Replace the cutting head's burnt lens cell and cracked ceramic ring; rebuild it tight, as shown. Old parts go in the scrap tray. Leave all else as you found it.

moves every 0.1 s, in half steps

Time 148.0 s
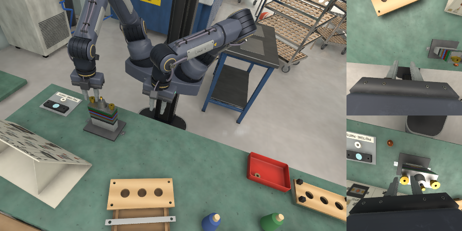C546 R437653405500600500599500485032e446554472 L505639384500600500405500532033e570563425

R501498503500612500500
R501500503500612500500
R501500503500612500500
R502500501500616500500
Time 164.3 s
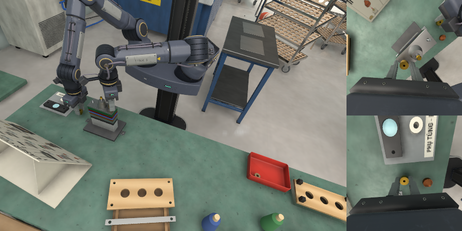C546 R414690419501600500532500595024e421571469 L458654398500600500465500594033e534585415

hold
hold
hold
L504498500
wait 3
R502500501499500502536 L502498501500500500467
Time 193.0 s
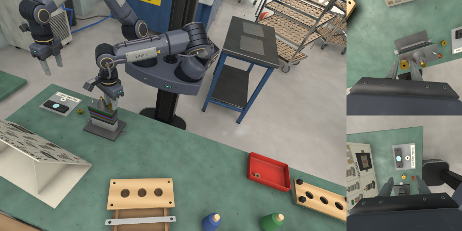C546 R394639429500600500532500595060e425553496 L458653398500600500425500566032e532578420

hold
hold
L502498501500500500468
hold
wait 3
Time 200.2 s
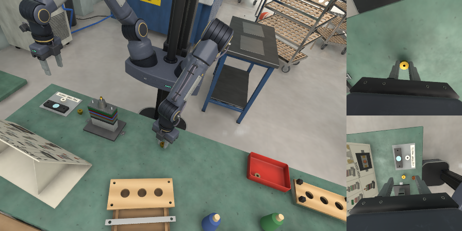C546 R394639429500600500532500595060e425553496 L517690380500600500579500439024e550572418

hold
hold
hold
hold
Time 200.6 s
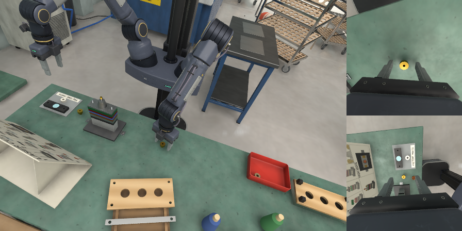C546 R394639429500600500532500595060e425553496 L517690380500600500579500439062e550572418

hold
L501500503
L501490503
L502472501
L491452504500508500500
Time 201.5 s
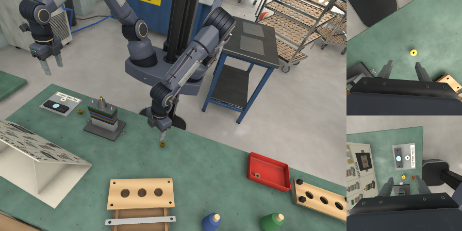C546 R394639429500600500532500595060e425553496 L506672383500600500562500421062e551565424

L422434525500544500500
L421438527500542500500
L420438528500544500500
L420442528500542500500
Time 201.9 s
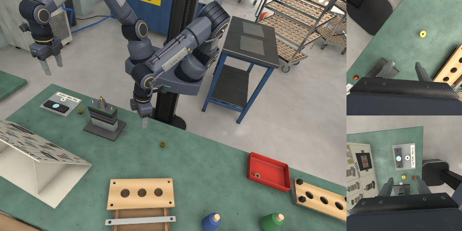C546 R394639429500600500532500595060e425553496 L489659389501600500533500406062e546562428

L420444528500542500500
L415444528499544502500
L415446528499544502500
L414450530500542500500
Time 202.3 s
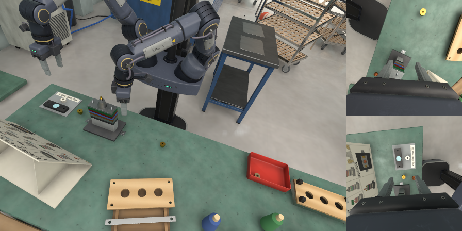C546 R394639429500600500532500595060e425553496 L468646395500600500498500400062e535565430

L411452530500542500500
L415462528502540501500
L421472527502538501500
L441496520499530502500
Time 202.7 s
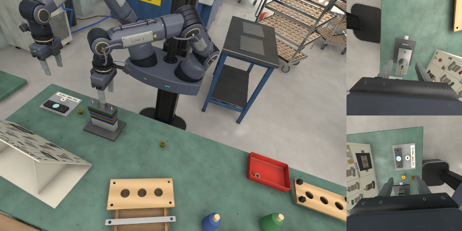C546 R394639429500600500532500595060e425553496 L453641400500600501474501404062e525570431

L467526512499518502500
L490556505500508500500
L501576503
L502572501
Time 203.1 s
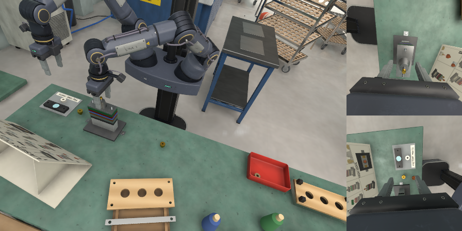C546 R394639429500600500532500595060e425553496 L450654401501600501468501405062e520575430

L503550499
L503526499499500502500
L503510502
hold
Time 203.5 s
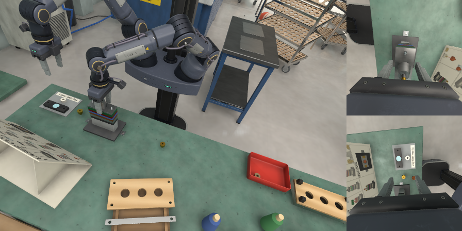C546 R394639429500600500532500595060e425553496 L450659401500600500468500405062e519577429

hold
hold
L502498501500500500460
L502498501500500500460
L503498502500500500460
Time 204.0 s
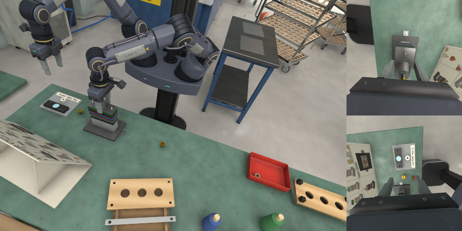C546 R394639429500600500532500595060e425553496 L450659401500600500468501405050e519577429

L503498502500500500460
L503498502500500500490
L503498502500500500490
L502492501500500500490
L502482501
R515498495 L502464501
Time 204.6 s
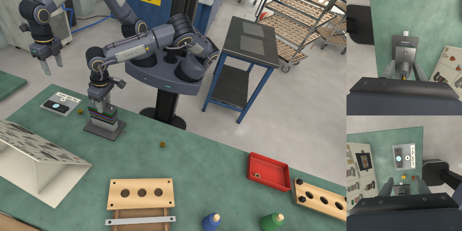C546 R394639429500600500532500595060e425553496 L450658401501600500468501405050e519577429

R534500486 L503448502
R559502473 L513440494
R581502460 L530444481
R595504452 L553460467
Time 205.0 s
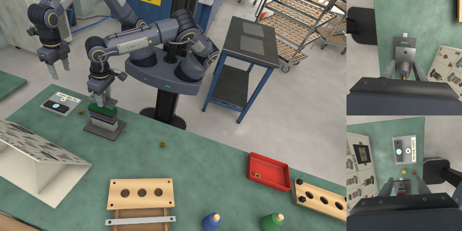C546 R405639423500600500532500595060e428552493 L452648399501600500468500405050e523573430

R597506452 L572482455
R600510451 L584500446
R600512451 L585516444
R595516455 L580530450e554504470
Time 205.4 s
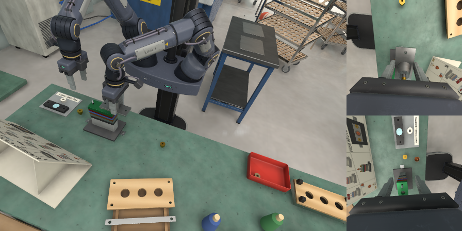C546 R426642412500600500532500595060e432553485 L468648388500600500468500405050e534569426

R594520454 L574542452
R587528457 L569554456
R573540465 L562566460500502500500
R549554478 L553576467
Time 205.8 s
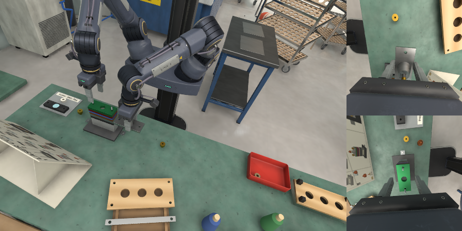C546 R443648403500600500532500595060e437556475 L483660378500600500467501405050e543572420

R521566492 L541582476
R504566500 L532590482
R499548502 L521594489
R501526503 L513586494
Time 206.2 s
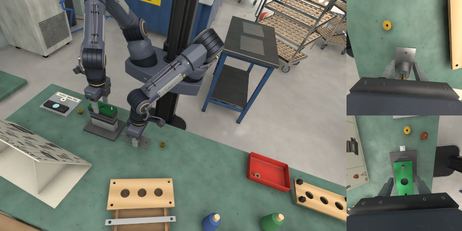C546 R446661402500600500532500595060e437560468 L490679374501600501467501406050e544581414

R501510503 L507574500
L503550502
L501532503
R501498503 L499514502
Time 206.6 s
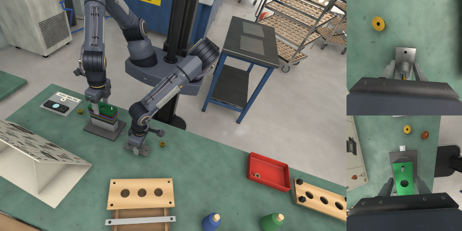C546 R446662402500600500532500595060e437561468 L491693374501600501467501406050e542587411

hold
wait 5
R499500502
hold
hold
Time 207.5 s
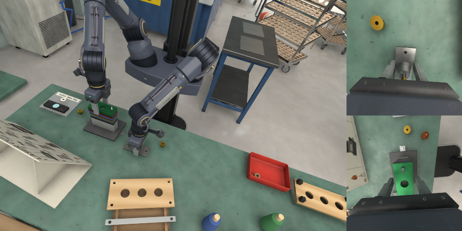C546 R446662402500600500532500595060e437561468 L490693373500600500467500406050e541588411

hold
R501498503500500500460 L501500503499500502512
R501498503500500500460
R502498501500500500460
R502498501
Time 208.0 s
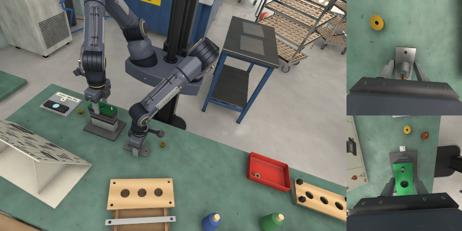C546 R446662402500600500532500595048e437561468 L490693374500600500467500406062e541588411

R502498501500500500460
R501498503500500500490
R501490503500500500490 L502486501
R501474503500500500490 L502462501
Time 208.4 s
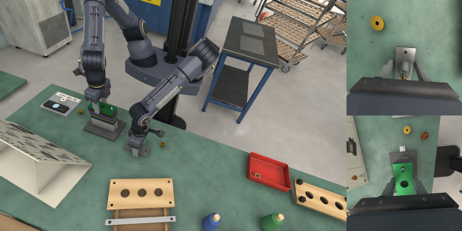C546 R446661402500600500532500595048e437561468 L490692373500600500467500406062e542587411

R502452501 L502434501
R502434501 L501416503
R488430500 L493410507
R465440500 L478418517
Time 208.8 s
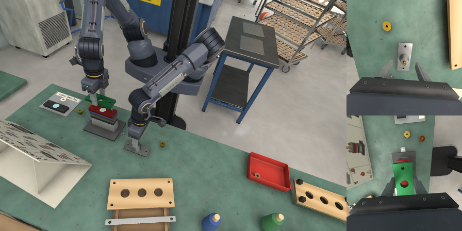C546 R444649402500600500532500595048e437557473 L490675374500600500467500406062e545579415

R434464497 L458424531
R407488495 L441428543
R398514494500502500500 L429434551
R400534495 L426440553
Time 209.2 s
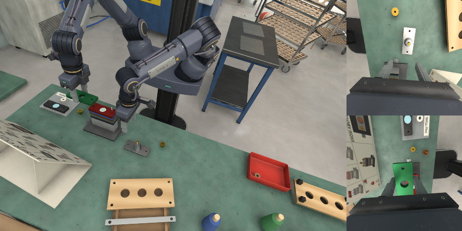C546 R425648401500600500532499595048e432559474 L476660383500600500467500406062e540572421

R407554495 L422444558
R416568496 L420448559
R431578498 L421456557500498500500
R444590499 L420466559
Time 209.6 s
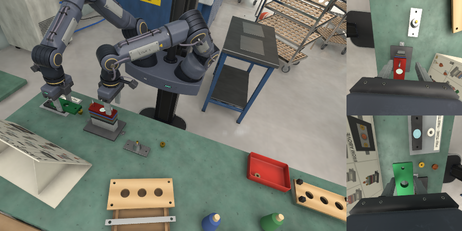C546 R408664399500600500532500595048e424569469 L459650395500600500468500405062e529571427

R459598498 L432486550
R472602499 L453512535
R486596501 L477542519
R497586501500502500500 L493570507
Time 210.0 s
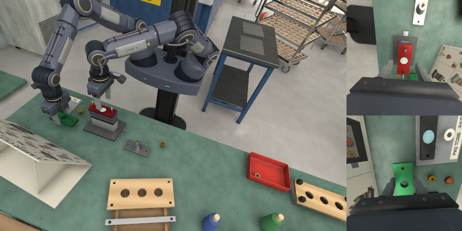C546 R402685399500600500533499595048e419581463 L450655401500600500468500405062e520574430

R502564501 L501572503
R502538501 L503552502
R502518501 L503530502
hold
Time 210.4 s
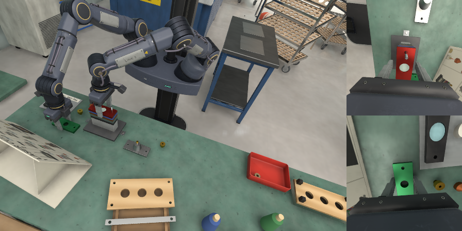C546 R402693399500600500533500594048e418587459 L450665401500600500468500405062e518579428

hold
hold
R502500504500500500512 L502498501500500500460
L503498502500500500460
L503498502500500500460
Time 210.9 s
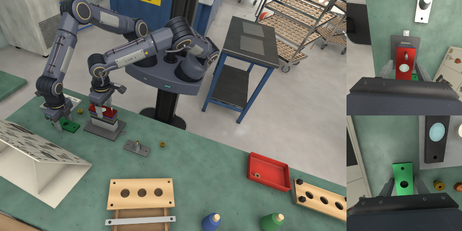C546 R402693399500600500533500594060e418586460 L450665401500600500468500405056e518579428

hold
L502498501500500500460
L502498501500500500490
R503486499 L502486501500500500490
R503466499 L503466502500500500490
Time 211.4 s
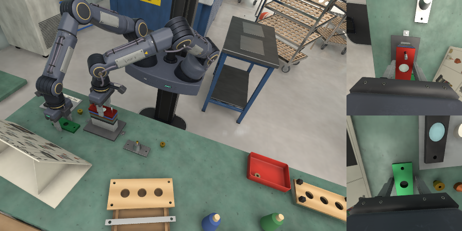C546 R402693399500600500533500594060e418586460 L450665401500600500468500405046e518579428

R506438501 L503440502
R512412503 L503418502
R524400503 L513418501
R538400502500498500500 L536434499
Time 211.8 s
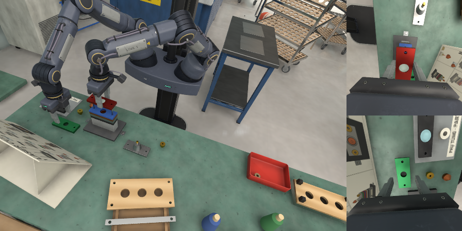C546 R404676399500600500533500594060e420576465 L450650401500600500468500405046e521573431

R552410503 L563464496
R565414505 L587482492e575462489
R573424507 L600502493
R580432507 L603518493
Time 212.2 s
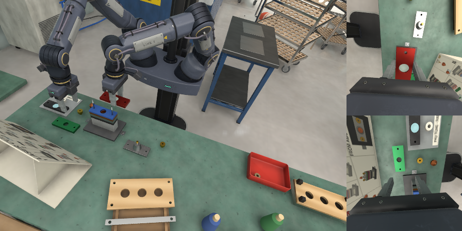C546 R417659400500600500533500595060e427565470 L467646400500600500468500405046e536564430

R586442508500498500500 L596532493
R594450508 L591546492500502500500
R594466508 L583558494
R589484508 L573566495
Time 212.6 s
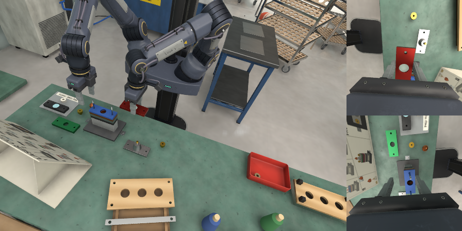C546 R436649402500600500532500595060e434558474 L486656398500600500467500406046e549561428

R569510507 L563578496
R540540503 L550586498
R515564502 L536590499
R505578503 L523594500
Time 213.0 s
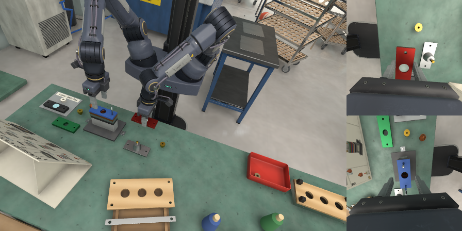C546 R446656402500600500532500595060e437559471 L497674397500600500467500406046e551565424

R501572503 L515590502
R501550503 L508576502500502500500
R501526503500500500500 L503554502
L502534501
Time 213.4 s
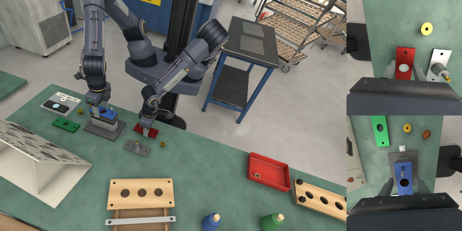C546 R446667402500600500532500595060e437563466 L499691397500600500466500406046e546573418

L502516501
L502504501
hold
hold
R500500500500500500460 L501500503500500500512
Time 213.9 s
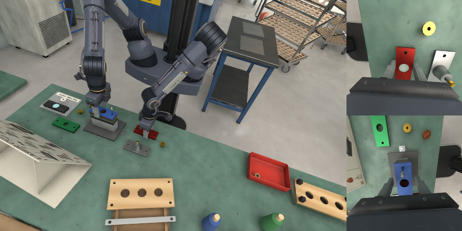C546 R446667402500600500532500595060e437563466 L499693397500600500466500406046e545574417

R500500500500500500460
R501498503500500500460
hold
R502498501500500500460
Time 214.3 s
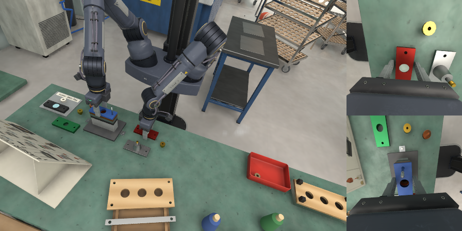C546 R445668402500600500532500595044e436563466 L499693397500600500467500406058e545575417

R502498501500500500490
R502492501500500500490
R501480503499500502490
R502460501 L499488502
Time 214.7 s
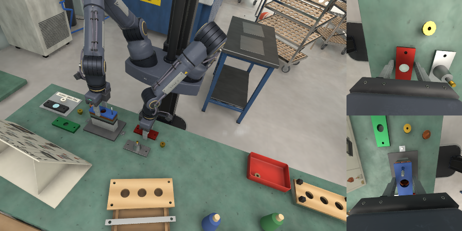C546 R446666402500600500532500595043e437562466 L499693397500600500466500406058e545575417

R501442503500500500500 L501468503
R499432502 L489446503
R501432503 L472430504
R490440501 L452422506
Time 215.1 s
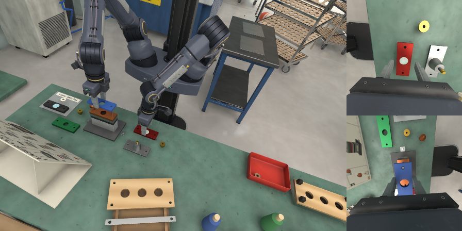C546 R445653402500600500532500595043e437558472 L496683397500600500466500406058e547570421

R469450497 L436420505500498500500
R441470497 L426422506
R413492496 L419426509
R403514494 L419432509
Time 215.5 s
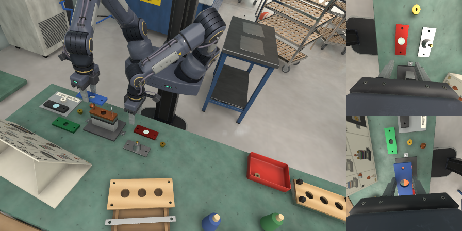C546 R434646401500600500532500595043e434558474 L481667398500600500467500405058e542566425

R400532495 L415432509
R409548496 L412434510
R418560497499502502500 L409440510
R429572497 L415452509500498500500
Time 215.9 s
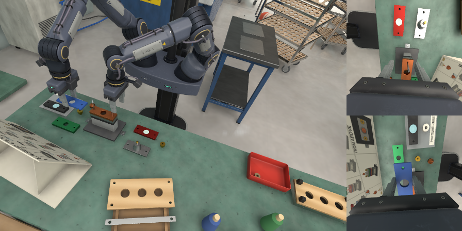C546 R414656400500600500532499595043e426566471 L462653400500600500467500406058e530569429

R441580497 L425472508
R454590498 L446502507
R468594499 L475540503
R481590500500502500500 L495568501
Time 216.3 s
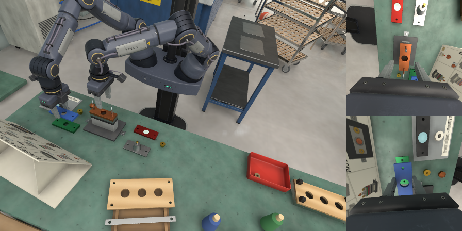C546 R403675399500600501532499595043e420577465 L450654401501600500468500405058e520575430

R495578501 L502584501
R500558500e499532478 L502576501
R502538501 L503556502
R502518501 L504530500
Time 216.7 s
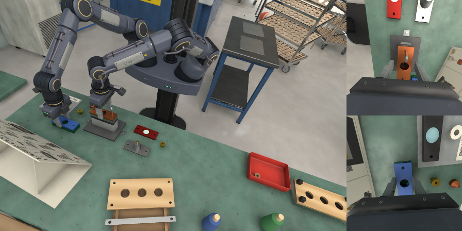C546 R402689399500600501533499594043e419584460 L450669401501600500468500405058e517581427

hold
R503500502 L502500501
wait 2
R503500502500500500513 L502498501500500500460
L502498501500500500460
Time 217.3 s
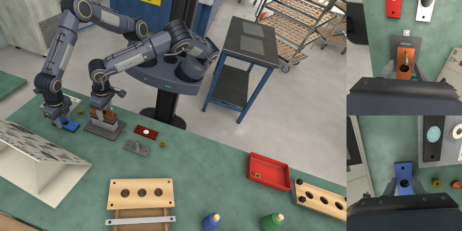C546 R402690399500600500533500594043e419584460 L450671401500600500468500405058e517582427

L503498502500500500460
hold
L502498501499500502460
L502498501500500500460
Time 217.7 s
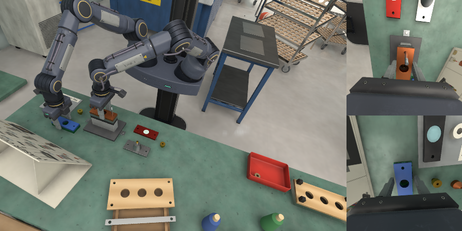C546 R402690399500600501533499594056e419584460 L450671401500600500468500405042e517581427

hold
hold
L503490502
L503476502
R502484501 L502452501
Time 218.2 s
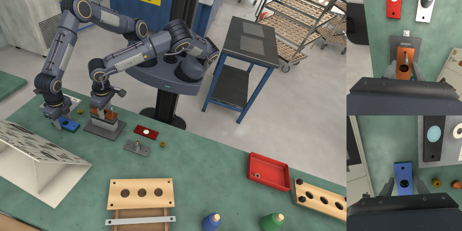C546 R402690399500600501533499594056e419584460 L450669401501600500468500405042e518581427

R503462502 L502426501
R511436502 L502412501
R520414503 L503414502
R534404502 L516428500
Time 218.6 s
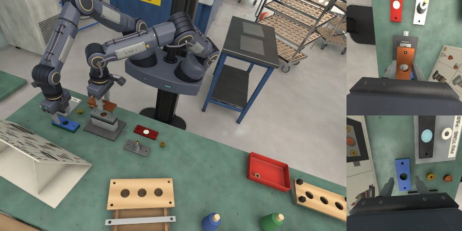C546 R404678399500600500533500594056e421577464 L450654401501600500468500405042e520575430

R549404504500498500500 L540442499
R564412506 L571462494
R575420508 L597484491
R583430506 L608506491
